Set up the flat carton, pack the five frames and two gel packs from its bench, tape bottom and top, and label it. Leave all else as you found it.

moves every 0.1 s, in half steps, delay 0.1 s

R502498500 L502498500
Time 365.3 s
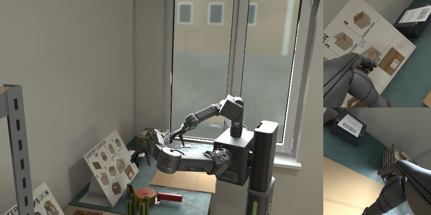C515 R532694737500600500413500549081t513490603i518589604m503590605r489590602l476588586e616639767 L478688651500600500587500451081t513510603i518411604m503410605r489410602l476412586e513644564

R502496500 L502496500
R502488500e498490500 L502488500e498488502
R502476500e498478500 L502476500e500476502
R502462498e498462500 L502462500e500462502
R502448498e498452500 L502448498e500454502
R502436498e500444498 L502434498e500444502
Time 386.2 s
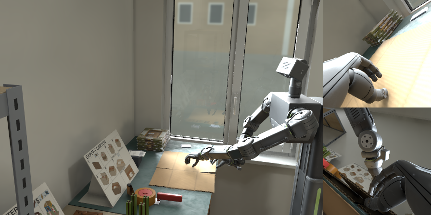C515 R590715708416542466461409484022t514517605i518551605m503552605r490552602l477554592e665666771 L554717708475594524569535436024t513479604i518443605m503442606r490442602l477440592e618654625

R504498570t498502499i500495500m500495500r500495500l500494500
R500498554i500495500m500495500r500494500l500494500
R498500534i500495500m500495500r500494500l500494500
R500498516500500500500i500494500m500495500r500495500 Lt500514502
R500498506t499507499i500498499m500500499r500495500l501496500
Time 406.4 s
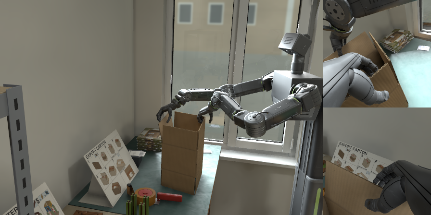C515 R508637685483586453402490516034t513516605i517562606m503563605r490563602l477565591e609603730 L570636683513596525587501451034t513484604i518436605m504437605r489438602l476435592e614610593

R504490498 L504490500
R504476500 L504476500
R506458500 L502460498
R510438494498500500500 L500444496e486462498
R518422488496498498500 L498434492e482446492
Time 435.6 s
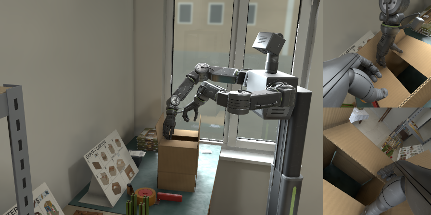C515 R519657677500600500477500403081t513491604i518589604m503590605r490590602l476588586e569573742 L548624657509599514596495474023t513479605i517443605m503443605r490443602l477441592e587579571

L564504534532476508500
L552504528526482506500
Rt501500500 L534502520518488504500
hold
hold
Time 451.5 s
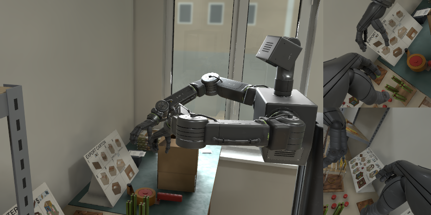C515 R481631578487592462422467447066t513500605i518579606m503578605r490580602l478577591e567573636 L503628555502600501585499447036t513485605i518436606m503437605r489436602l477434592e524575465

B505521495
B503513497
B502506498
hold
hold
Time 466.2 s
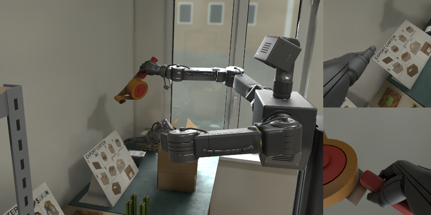C515 R477562664437526573427449455000t514527605i518546604m504534595r491531592l482535585e598563647 L482636565481596520576527441024t546413563i522381584m503371585r485379582l466398573e521587468

B483472498
B478464497
B474457497
B470451497
B467447497
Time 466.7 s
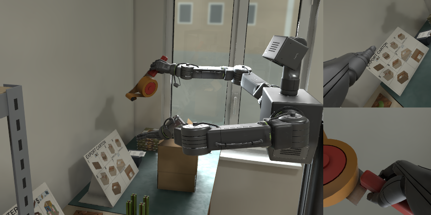C515 R495562683438526574426449456000t514527605i518546604m504534595r491531592l482535585e615563664 L499635584481596520575528440024t546413563i522381584m503371585r485379582l466398573e536587487

B465444496
B465443496
B465443496
B466445497
B468448497
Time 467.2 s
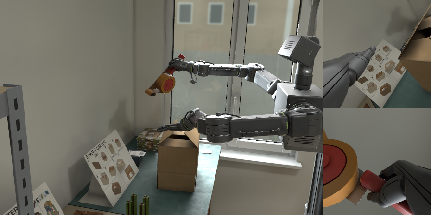C515 R521562711439526575426449457000t514527605i518546604m504534595r491531592l482535585e641563690 L524636612481596520574527439024t546413563i522381584m503371585r485379582l466398573e560587514

B472453497
B476460497
B480468498
B485476499
B491485499
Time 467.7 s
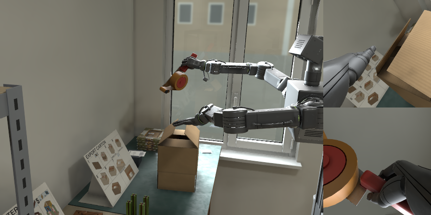C515 R538562730439526575425449457000t514527605i518546604m504534595r491531592l482535585e657563707 L540636631481596521574527438024t546413563i522381584m503371585r485379582l466398573e575587531

hold
hold
hold
hold
hold
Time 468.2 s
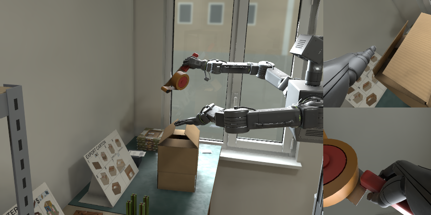C515 R538562730439526575425450457000t514527605i518546604m504534595r491531592l482535585e659563708 L540636631482596521574527438024t546413563i522381584m503371585r485379582l466398573e576587533

hold
hold
hold
hold
hold
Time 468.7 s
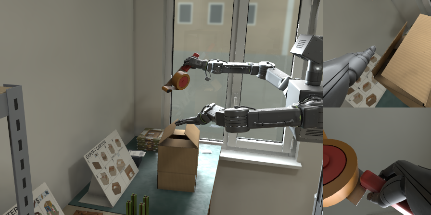C515 R539562731439526575425449457000t514527605i518546604m504534595r491531592l482535585e659563709 L541636632482596521574527438024t546413563i522381584m503371585r485379582l466398573e576587533

hold
hold
R506496500 L504498498
R500496512508496502500 L498500504502502502500
R494500526520492502500 L492504508504502504500
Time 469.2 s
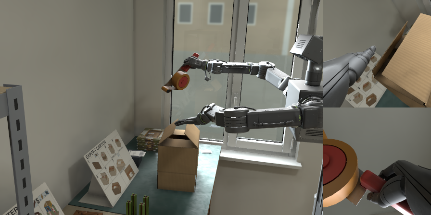C515 R539562731439525575425449457000t514527605i518546604m504534595r491531592l482535585e659564709 L541636632482596521573528438024t546413563i522381584m503371585r485379582l466398573e576587533

R486510538532484500500 L486508516506504508500
R482526544540480496500 L482512522506506510500
R480544540540478490500 L480514526508506512500
R482562530540478484500 L480514524508506512500
R484582518536476478500 L482516522508506512500
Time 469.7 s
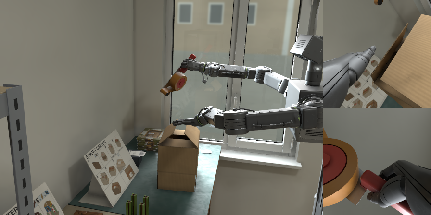C515 R534567739430510571431464437000t514527605i518546604m504533595r491531592l482535585e655574709 L537638637477594525569534437024t546413563i522381584m503371585r485379582l466398573e577591536

R486600508534476472500 L482516522508506510500
R492612500530474468500i499494498r500498498l503496497 L484518520508504510500
R498620494526474464500i499492497r500496496l503496496 L486518520506504510500
R504620488520474464500i499491496r501495495l503495495 L490518518506504510500
R510620484516474462500t497514496i500490495r501495495 L490516516
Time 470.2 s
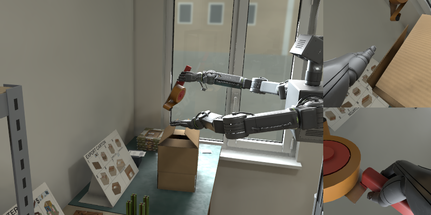C515 R532589739421512560439493421000t515529605i517545603m505531592r492528589l483532582e651588707 L533642641471591530565541436024t546413563i522381584m503371585r485379582l466398573e578596540

R516618480512474462500l504495495 L492514514504502508500
R520614478508474462500m501494494 L492514512504502506500
R522598482506478466500 L494512510504502506500
R520576484504484472500 L494508506
R516548488502490482500 L500504504
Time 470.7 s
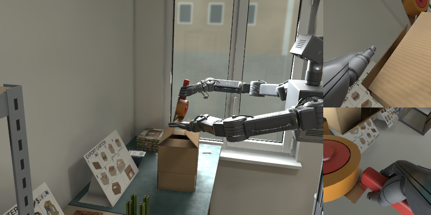C515 R534612736417528548453511412000t515528605i519544602m505530591r492526587l483530581e649592706 L531645645468589533562545436024t546413563i522381584m503371585r485379582l466398573e580599544

L500500500502500502500
hold
hold
R502496494500500498500
hold
hold
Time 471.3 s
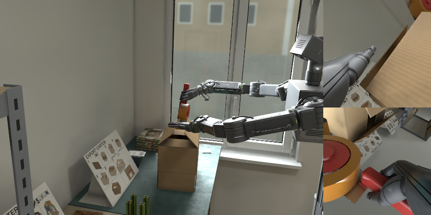C515 R535615736417532546456513411000t515528605i519544602m505530591r492526587l483530581e649592706 L531645645468589533562546436024t546413563i522381584m503371585r485379582l466398573e580600544

R502500492502498498500 L504512496
R502504486502494496500 L504524496
R502508478502492496500 L502542496e510524514
R500512472500490496500 L502554496e514532516
R498514470500488496500 L502562496e518538520
